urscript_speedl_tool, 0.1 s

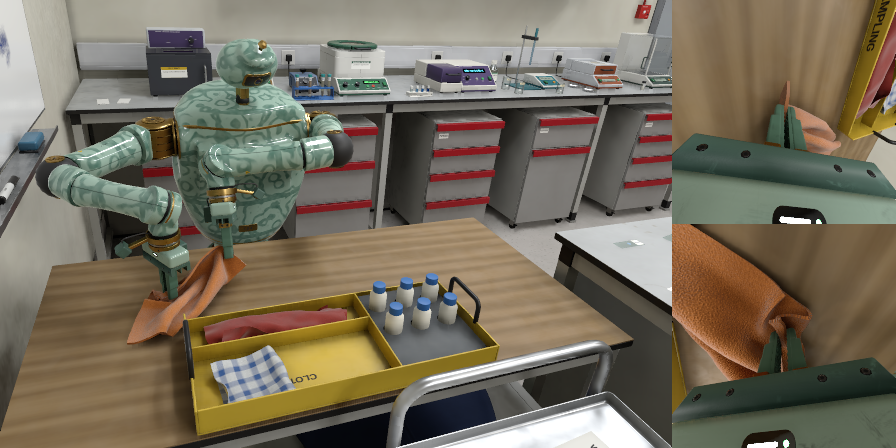R -340 644 926, -1 100 2, -76 -2 65, 10. L -225 591 1017, 13 93 -35, 10 -36 -93, 3. Base. Camera 1462, 2 44 90, 100 -5 0

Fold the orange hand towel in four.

speedl(in_tool([0.000, 0.000, 0.000, 0.00, 0.00, 0.00]), a=5) # right
rq_move(239) # right
speedl(in_tool([0.000, 0.000, 0.000, 0.00, 0.00, 0.00]), a=5) # left
rq_move(247) # left
set_base([0.000, 0.000, 0.00])
